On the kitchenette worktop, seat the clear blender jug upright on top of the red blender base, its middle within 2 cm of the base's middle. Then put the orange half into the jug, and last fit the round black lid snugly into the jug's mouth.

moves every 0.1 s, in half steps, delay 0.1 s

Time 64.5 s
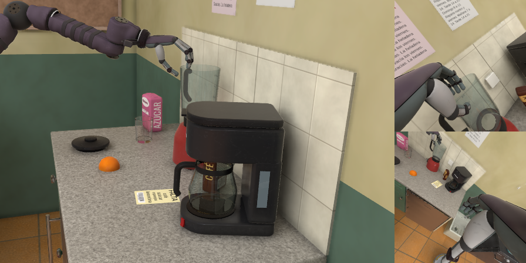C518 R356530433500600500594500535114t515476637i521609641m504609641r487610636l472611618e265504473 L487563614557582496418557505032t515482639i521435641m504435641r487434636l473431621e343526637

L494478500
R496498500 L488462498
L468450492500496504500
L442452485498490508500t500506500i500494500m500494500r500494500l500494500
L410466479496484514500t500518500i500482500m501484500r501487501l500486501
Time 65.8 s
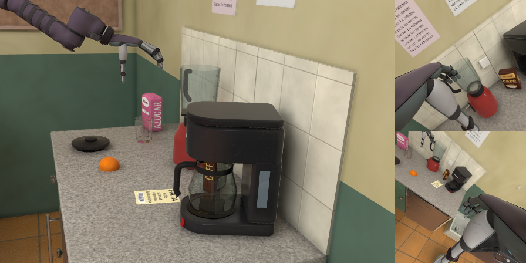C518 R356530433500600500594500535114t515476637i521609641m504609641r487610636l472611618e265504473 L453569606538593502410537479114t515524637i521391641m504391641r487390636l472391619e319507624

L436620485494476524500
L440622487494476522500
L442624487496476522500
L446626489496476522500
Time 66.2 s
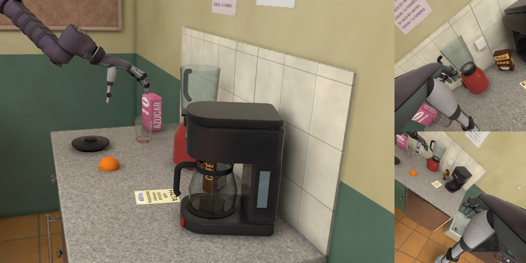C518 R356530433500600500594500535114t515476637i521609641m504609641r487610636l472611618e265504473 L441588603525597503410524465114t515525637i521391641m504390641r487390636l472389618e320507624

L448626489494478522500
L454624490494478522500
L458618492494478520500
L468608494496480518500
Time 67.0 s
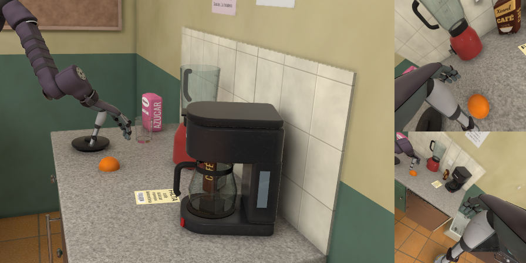C518 R356530433500600500594500535114t515476637i521609641m504609641r487610636l472611618e265504473 L427626600503600501418503443114t515525637i521391641m504390641r487390636l472389618e337515623

hold
hold
hold
hold
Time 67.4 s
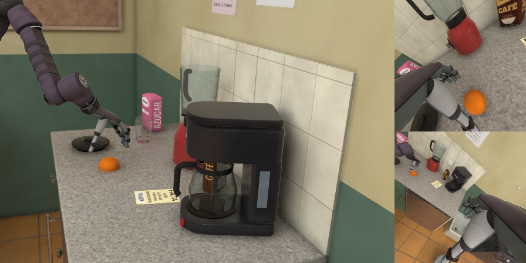C518 R356529433500600500594500535114t515476637i521609641m504609641r487610636l472611618e265504473 L427631600500600500419500441114t515525637i521391641m504390641r487390636l472389618e341517623

hold
hold
L500498500
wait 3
Lm500501500
Li498499500m499518499r500510501l500502501
Li496499500m500553483r501546493l499525508
L498498502i494500500m502567456r503570467l501565496
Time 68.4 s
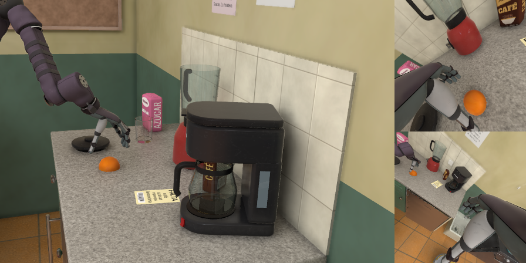C518 R356530433500600500594500535114t515476637i521609641m504609641r487610636l472611618e265504473 L427631600500600500419500441114t515525637i520390641m504401640r487395637l472390619e341517623

Lm503550447r504564439l504577464
Lm502523462r504533444l505550441
Lm501506485l504515452
Lm500502492r500500489l502498476
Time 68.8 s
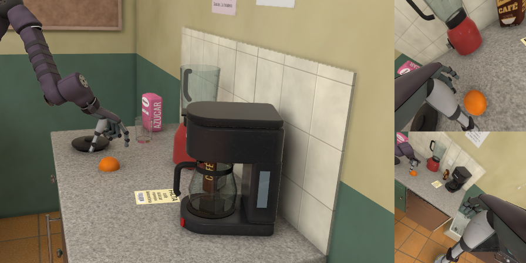C518 R356529433500600500594500535114t515476637i521609641m504609641r487610636l472611618e265504473 L427631600500600500419500441082t515525637i515391641m506464587r491468576l476470577e341517623

Lm500501494l502499492
L498508500t500490502i500512500l501500496
L500526500t500489502
L498544500t500486502i500512500
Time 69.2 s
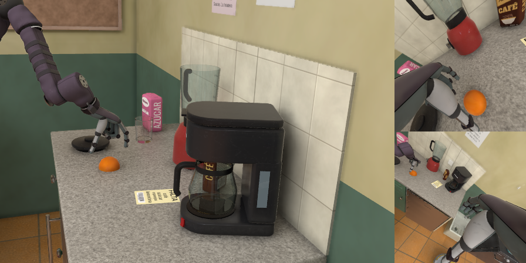C518 R356529433500600500594500535114t515476637i521609641m504609641r487610636l472611618e265504473 L427632600500600500419500441075t515521638i515397641m506465580r491468571l478468563e341517623

L500556500t500489501i500511500
L498554500i500505500
L498548500i500505500
L498532500t500500498i500501500
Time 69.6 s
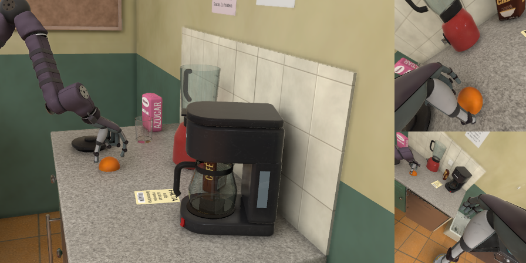C518 R356530433500600500594500535114t515476637i521609641m504609641r487610636l472611618e265504473 L427640600500600500419500441054t515507642i515409641m506465580r491468571l478468563e346521623

L498518502t500501500i500507500m500500498r500500498l500500499
L498506502t500498500i500502500m500500499r500500499l500501500
Lt500497500i500503500l500500499
Li500504500m500500501r500500501l500500501
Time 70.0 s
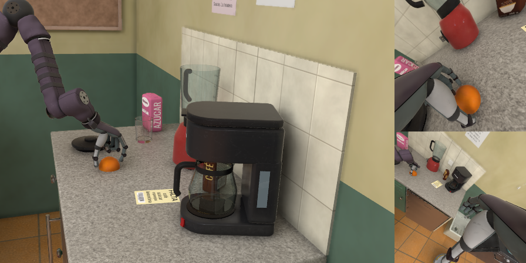C518 R356529433500600500594500535114t515476637i521609641m504609641r487610636l472611618e265504473 L427644600500600500419500441052t515506640i515413641m506465579r491468569l478469562e349523624

Lt500497500i500505500
Lt500497500i500505500
Lt500497500i500505500
Lt500497500i500505500
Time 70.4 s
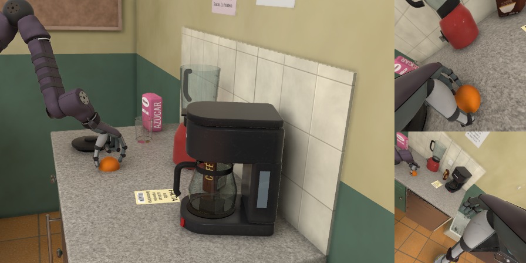C518 R356529433500600500594500535114t515476637i521609641m504609641r487610636l472611618e265504473 L427644600500600500419500441045t515502640i515418641m506465580r491468570l478468563e349523624

Lt500497500i500505500
Lt500497500i500505500
Lt500501500i500501500
Lt500497500i500504499m500500499r500500499l500500499
Lt500493500i500508498m500500496r500500496l500500497
Lt500492500
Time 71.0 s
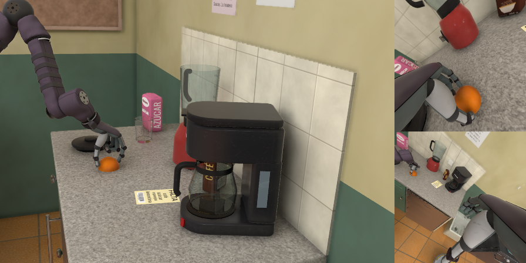C518 R356529433500600500594500535114t515476637i521609641m504609641r487610636l472611618e265504473 L427644600500600500419500441042t515501640i515423641m506465580r491468570l478468563e349523624

Lt500491500i500508499m500500496r500500496l500500497
Li501508499m500500496r500499496l500499497
Li501508499m501500496l500499497
Lt500492500m501500496r500499497l500499497
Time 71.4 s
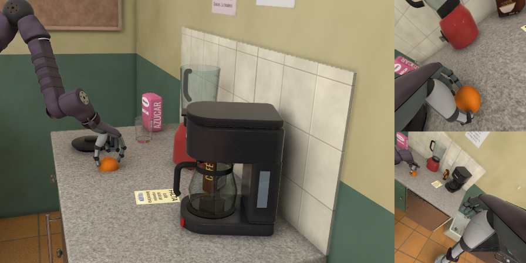C518 R356529433500600500594500535114t515476637i521609641m504609641r487610636l472611618e265504473 L427644600500600500419500441039t515499640i515425640m506465575r491468566l478468559e349523624

Li501508499m500500496r500499497l500499497
L498496500
L498482500500502498500t501493500m500500496r500499497l500499497
L498464500502504496500
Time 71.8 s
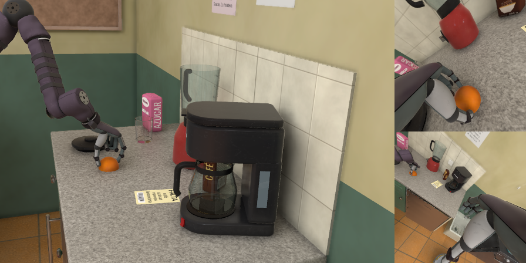C518 R356529433500600500594500535114t515476637i521609641m504609641r487610636l472611618e265504473 L427644600500600500419500441037t514498640i515425640m507465570r491466561l478467555e349523624

L500434500502506492500t501491500i500509499m500499498r500499498l500499498
L502408500504510488500t501492500i500507499m500498499r499498498l499499499
L510384502504512486500t500495500i500505500r499499499
L520370504506514484500t500496499i500505499
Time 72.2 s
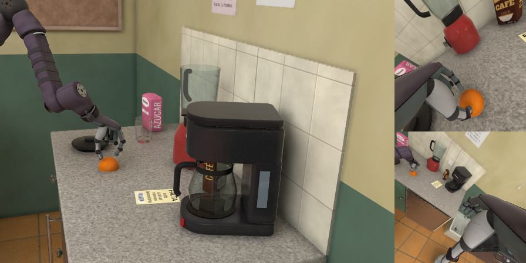C518 R356529433500600500594500535114t515476637i521609641m504609641r487610636l472611618e265504473 L427636600504600501418504443025t516489640i516434639m507464567r491465558l478465553e343519624

L524384506506512486500t499499500i499501502m500502514r501504512l501503510
L518424504t499497500i499501502
L508466502502504496500t499496500i499501501
Lt500495500i500505500
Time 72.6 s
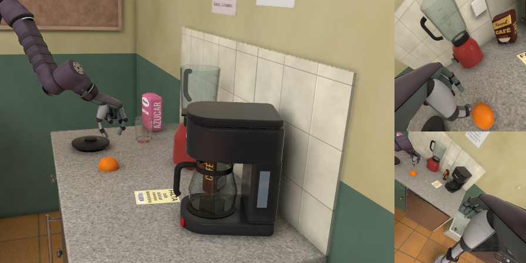C518 R356529433500600500594500535114t515476637i521609641m504609641r487610636l472611618e265504473 L431617601512599504415512449019t515486640i515437641m507466577r491468567l478468560e333512623

Lt500495500i500506500
Lt500495500
Lt500495500i500506500
Lt500495500i500506500
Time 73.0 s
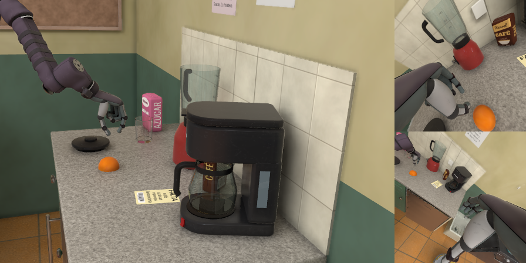C518 R356530433500600500594500535114t515476637i521609641m504609641r487610636l472611618e265504473 L432616601512599504414512450012t515480640i515442641m507466580r492468570l478468562e332512623

Lt500495500i500506500
Lt500495500i500506500
Lt500495500i500506499
Lt500495500i500505499
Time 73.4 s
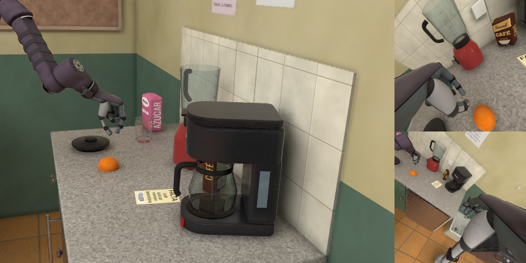C518 R356529433500600500594500535114t515476637i521609641m504609641r487610636l472611618e265504473 L432616601512599504414512450001t515474640i515449641m507465580r492468570l478468562e332512623

L498500500t500499500i500495500
L494514500500504504500t500513500i499479500
L488536498498510508500t500526500i500473500
L482560498498516512500t500531500i499472500
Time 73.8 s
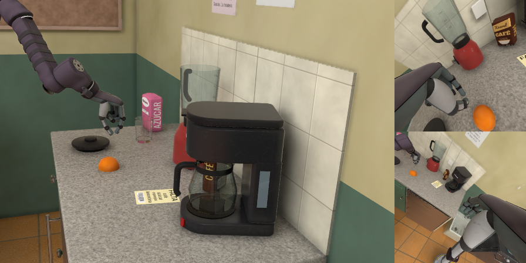C518 R356529433500600500594500535114t515476637i521609641m504609641r487610636l472611618e265504473 L432617601512599504414512450002t515473640i515446641m507465580r492468570l478468562e332512623

L478574498496520516500t500523500i501476500
L478574498496520516500
L480564498496518514500
L486542498i500498500
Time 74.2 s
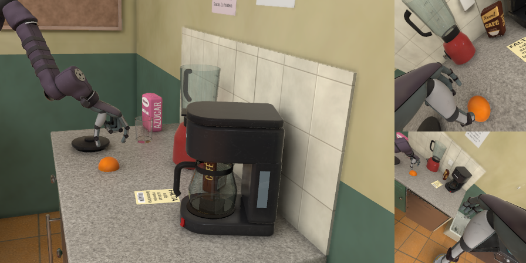C518 R356529433500600500594500535114t515476637i521609641m504609641r487610636l472611618e265504473 L428627600504600501409504459049t515504640i515414641m507465580r492468570l478468562e336514624

L492520498498506504500
L496506500
hold
hold
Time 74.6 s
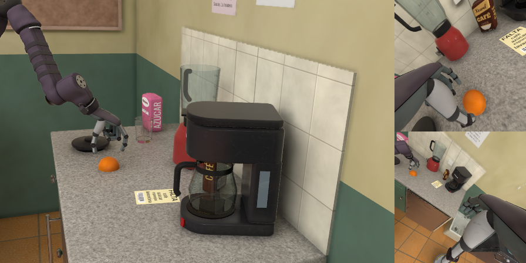C518 R356529433500600500594500535114t515476637i521609641m504609641r487610636l472611618e265504473 L427633600500600500407500464052t515505640i515412641m507465580r492468570l478468562e338516625

L498518500
L496536500
L496552500
L498556500
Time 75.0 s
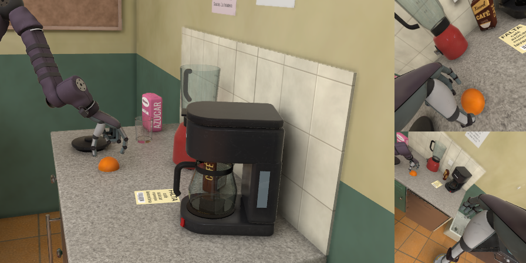C518 R356529433500600500594500535114t515476637i521609641m504609641r487610636l472611618e265504473 L426637600500600500407500464052t515505640i515412641m507465580r492468570l478468562e340517626

L498550500
L498540500
L498524500
hold
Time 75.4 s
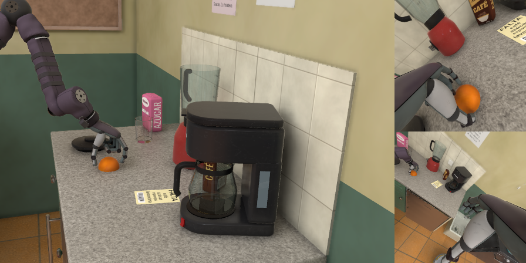C518 R356529433500600500594500535114t515476637i521609641m504609641r487610636l472611618e265504473 L426645600500600500407500464051t515505640i515412641m507465580r492468570l478468562e345522627

hold
Lt500497500i500505500
hold
Li500505500
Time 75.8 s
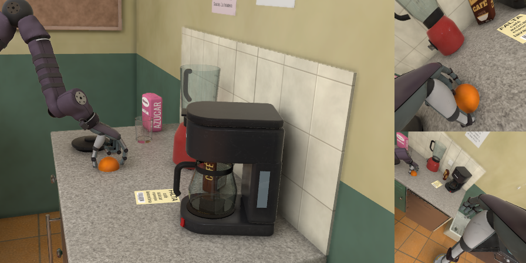C518 R356529433500600500594500535114t515476637i521609641m504609641r487610636l472611618e265504473 L426646600500600500407500464049t515504640i515414641m507465580r492468570l478468562e346523627

Lt500497500i500505500
Li500505500
Lt500497500i500499500
Lt500499500i500502500m500500499
Lt500495500i500506499m500500497r500500498l500500498
Lt500494500i500510498m500500496r500500496l500500497
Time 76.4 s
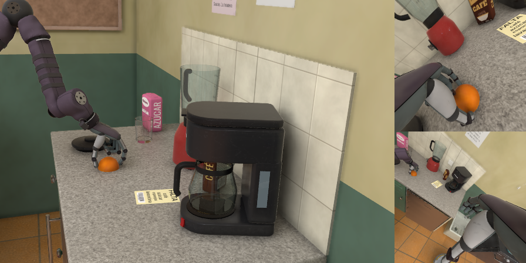C518 R356529433500600500594500535114t515476637i521609641m504609641r487610636l472611618e265504473 L426646600500600500407500464045t515501640i515417641m507465580r492468570l478468562e346523627

Li500508499m500500496
Lt500492500i500509499m500500496r500500496l500499497
Lm500500496r500499496l500499497
Li501508499m500500496l500499497
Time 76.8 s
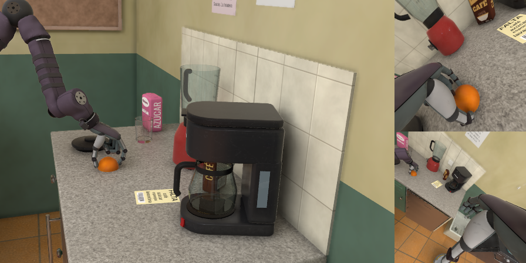C518 R356529433500600500594500535114t515476637i521609641m504609641r487610636l472611618e265504473 L426646600500600500407500464042t515500640i515421640m507465575r492468566l478468559e346523627

Lt500492500m500500496r500499497l500499497
Lm500500496r500499497l500499497
L498490500
L498476500500502498500t500492500i500509499m500499497r500499497l500499497
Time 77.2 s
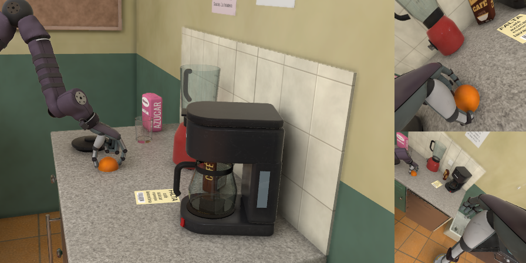C518 R356529433500600500594500535114t515476637i521609641m504609641r487610636l472611618e265504473 L426646600500600500407500464041t515499640i515421640m507465571r491467562l478467556e346523627

L498450500502502494500
L500420502502504490500t500492500i500508499m500499498r499498498l499499498
L506394502504506488500t500493500i500506500m500498498l499499499
L516376504504508486500t500495500i500505500
